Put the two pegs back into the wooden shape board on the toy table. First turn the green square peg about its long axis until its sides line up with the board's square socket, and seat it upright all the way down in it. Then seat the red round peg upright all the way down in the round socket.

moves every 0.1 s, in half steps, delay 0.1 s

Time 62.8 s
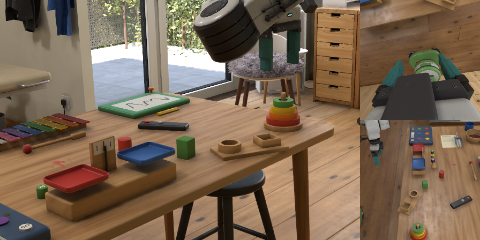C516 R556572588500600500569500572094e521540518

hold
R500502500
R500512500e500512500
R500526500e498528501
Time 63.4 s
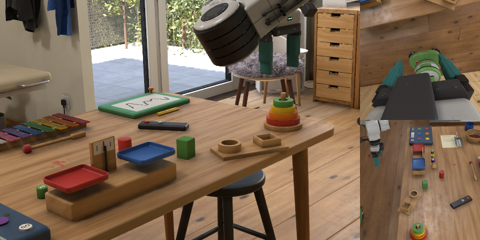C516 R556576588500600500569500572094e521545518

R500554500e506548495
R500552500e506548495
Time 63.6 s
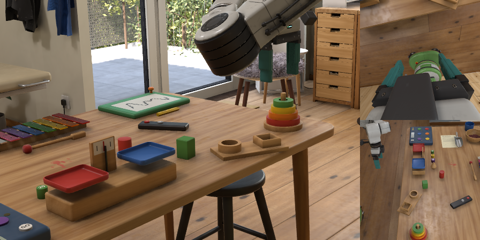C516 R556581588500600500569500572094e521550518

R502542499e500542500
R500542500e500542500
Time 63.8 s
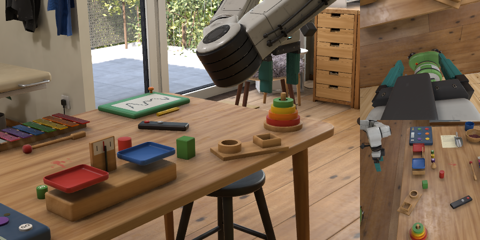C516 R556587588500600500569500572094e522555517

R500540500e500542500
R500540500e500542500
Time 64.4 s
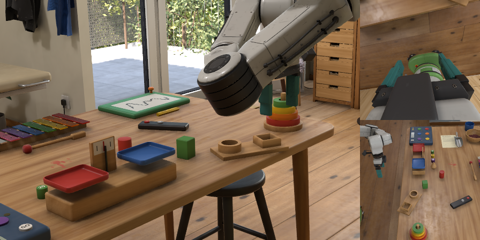C516 R556599588500600500569500572094e522566517

R500540500e498542501
R502542499e500544500
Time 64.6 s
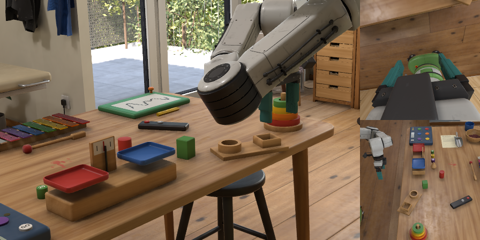C516 R556604588500600500569500572094e521572517

R502538499e498542501
R500530500e494538505
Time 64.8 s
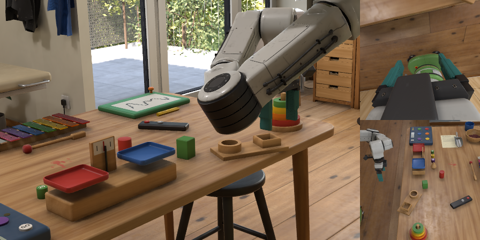C516 R556607588500600500569500572094e521575517

R500518500e495524507
hold
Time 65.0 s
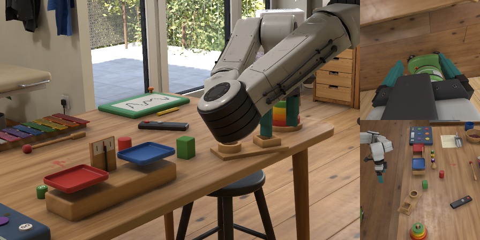C516 R556611588500600500569500572094e521580518

hold
R478502518500498500472e478468505
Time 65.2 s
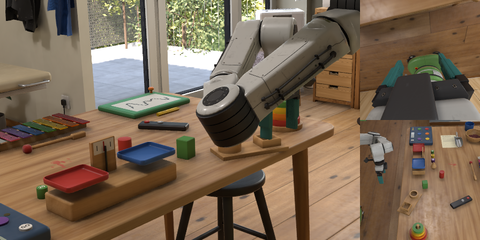C516 R556612588500600500569500572094e521580518

R455504537e457436514
R435506553500496500500e445410525
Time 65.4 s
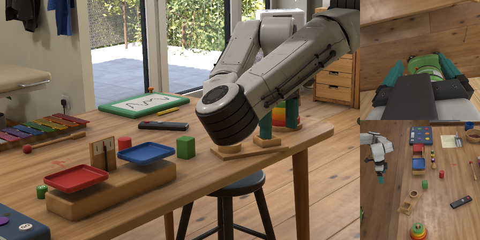C516 R553612590500600500569500573094e516574520

R423506564500496500500e451420532
R415506570500494500500e467456538
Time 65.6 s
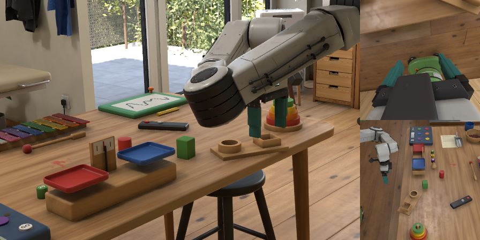C516 R548612594500600499568500573094e513569521

R414506571503494500500e480482542
R414506571503494500500e483490542
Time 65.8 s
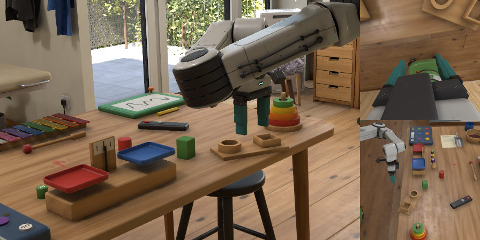C516 R537613604500600499566500575071e508562528

R412506570501494502500
R411506571501494502500
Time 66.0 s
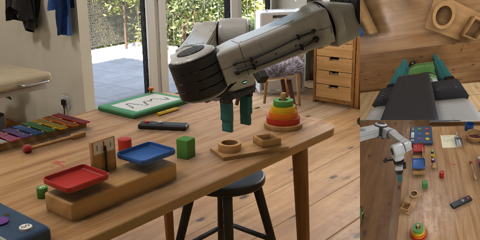C516 R528614611500600500565500576066e507561533

R414508571501494502500
R414512571501494502500e489494559
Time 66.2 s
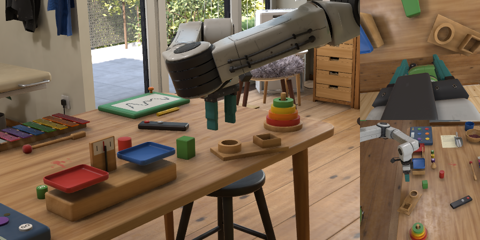C516 R521614617500600500563500577066e506561536

R415516570500494500500e490490563
R425526560500494500500e495498556
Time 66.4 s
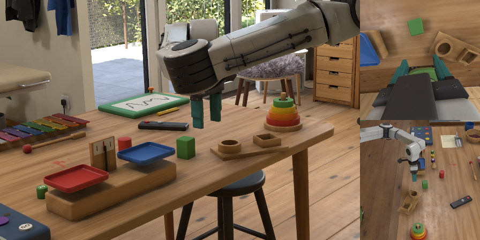C516 R510616627500600500561500579066e504560546

R440534547501496502500
R466530525
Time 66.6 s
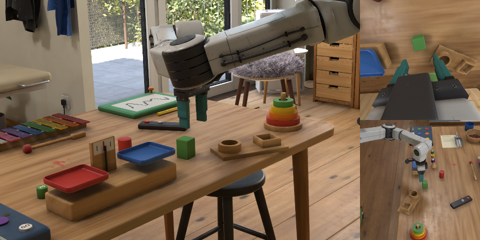C516 R503619633501600499560500580066e504560551

R488520510
hold
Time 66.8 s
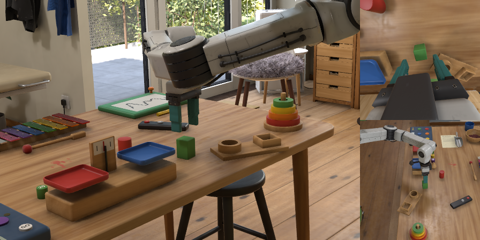C516 R500621635500600500559500580066e504561553

hold
hold
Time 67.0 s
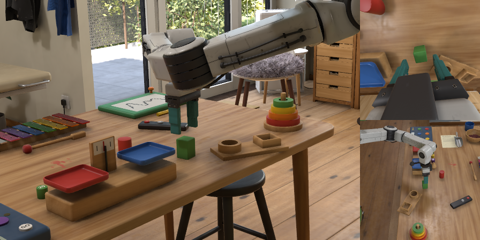C516 R500622635500600500560500580066e505562553

R502522499
R503544500
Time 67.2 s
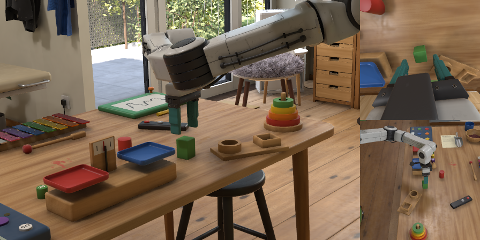C516 R500622635500600500560500580066e505562553

R503554500500498500500
R502548499
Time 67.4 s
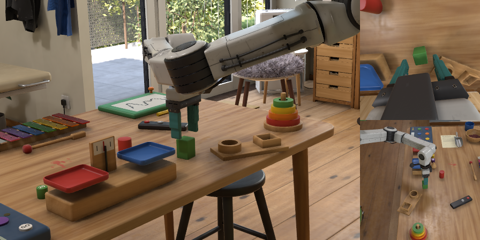C516 R500628635500600500559500580066e506566553

R502534499
R500518500e500502500
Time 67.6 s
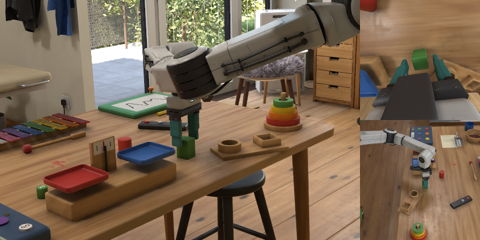C516 R500633635500600500559500581066e507568553

hold
hold
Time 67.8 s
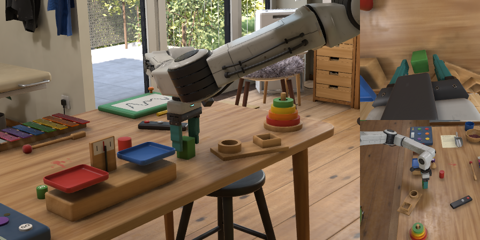C516 R500635635500600500559500581066e507567553

hold
hold
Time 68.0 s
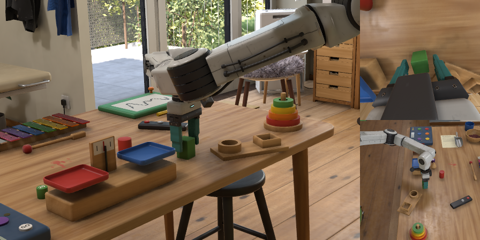C516 R500634635500600500559500581066e507567553

R500500500500500500460
R500500500500500500460
R500500500500500500460
hold
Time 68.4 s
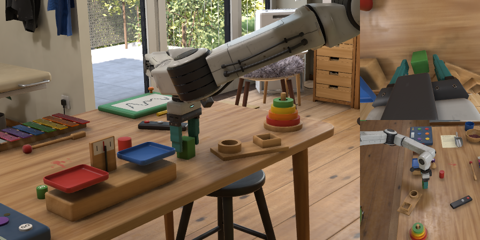C516 R500635635500600500559500581064e507567553

R502498499500500500460
R502498499500500500460
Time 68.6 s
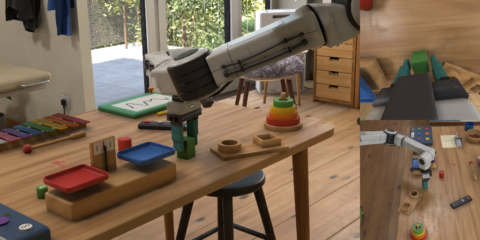C516 R500634635500600500559500581046e507567553

R500498500500500500460
R500502500500500500490
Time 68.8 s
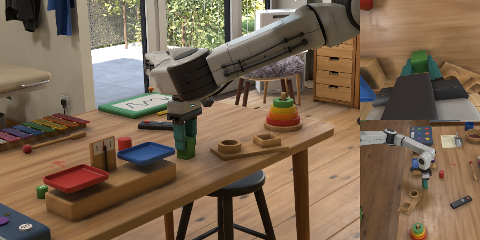C516 R500634635500600500559500581038e507567553

R500498500500500500490
R500478500500502500490
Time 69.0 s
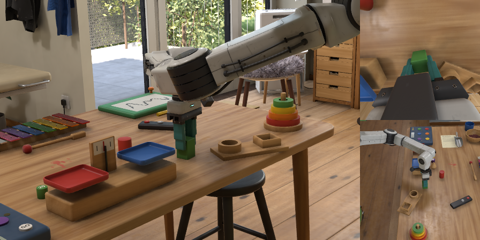C516 R500634635500600500559500581037e506567553

R504452502500506500490
R526436507500512500500
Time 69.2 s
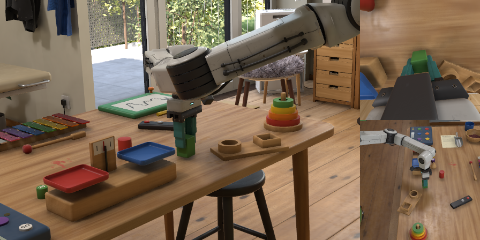C516 R500631635500600500560500580037e506567553

R553438514500518500500
R578456519500524500500e494480521
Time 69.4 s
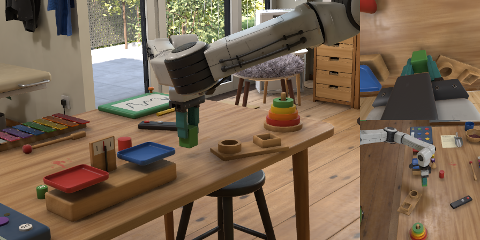C516 R506623636500600500565500576037e505563554

R592478523500528500500e497490528
R601494525499530498500e502502537
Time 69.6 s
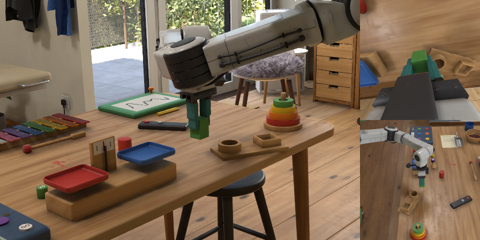C516 R515620638499600500573500569037e505561556

R601498525499530498500e504506543
R601500525500530500500e506506552
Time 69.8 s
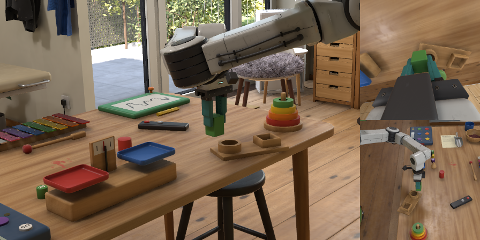C516 R523620640500600500578500563037e505562559

R603500524500530500500e508506553
R603500524500528500500e510506559
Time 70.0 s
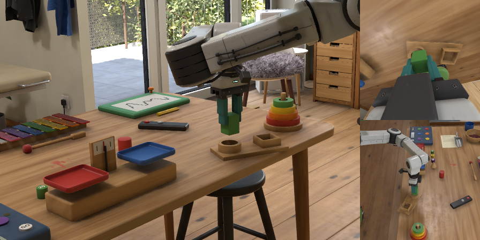C516 R536620643499600500586500551037e506562567

R597500524499526498500
R587506521499522498500
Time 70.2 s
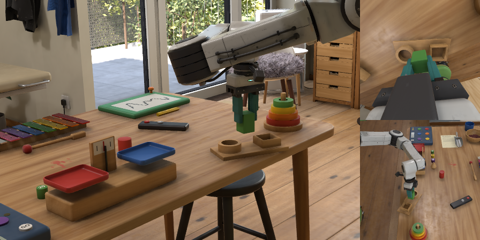C516 R544620645499600500589501545037e507563570

R571508517502516499500
R543510511502508499500
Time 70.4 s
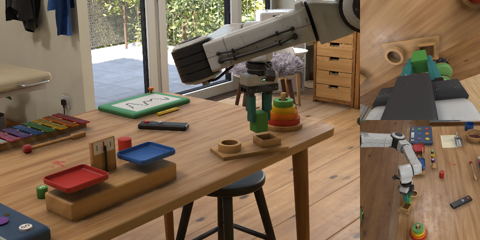C516 R555621648500600500593500537037e509565579

R517508504500504500500
R504506502
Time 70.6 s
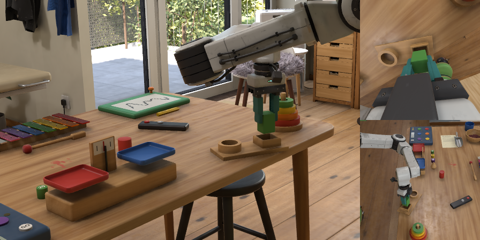C516 R557622648500600500593500536037e510565580

hold
hold
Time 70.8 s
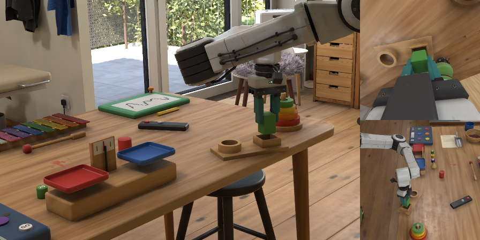C516 R557623648500600500594500535037e510566580

hold
R499506498
R500512497
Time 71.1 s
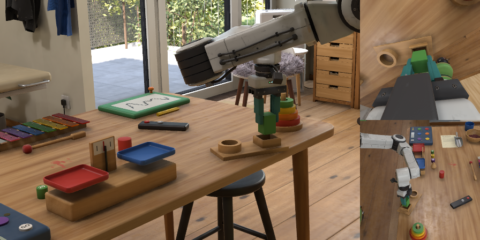C516 R557623648500600500594500535037e510566580

R502518499
R500520500
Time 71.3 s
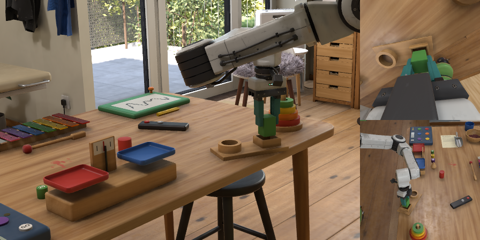C516 R557625648500600500594500535037e511567580

R500524500
R500522500
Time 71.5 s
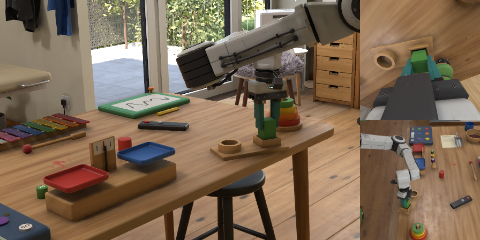C516 R557627648500600500594500535037e511568580

R500518500e500504497
R500514500e499502496
